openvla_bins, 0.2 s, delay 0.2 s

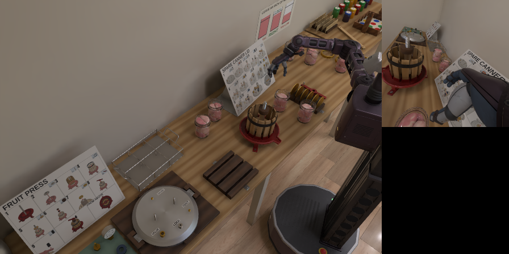R 474 -285 1756, 2 89 46, -99 7 -10, 64, tips 13 1 104, 20 78 105, 6 78 105, -8 34 55, -18 33 50. Base. Camera 1331, 0 -68 -74

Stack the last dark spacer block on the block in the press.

128 128 128 128 128 128 204 128 128 128 128 128 128 128 128 128 128 128 128 128 128 128 125 111 132
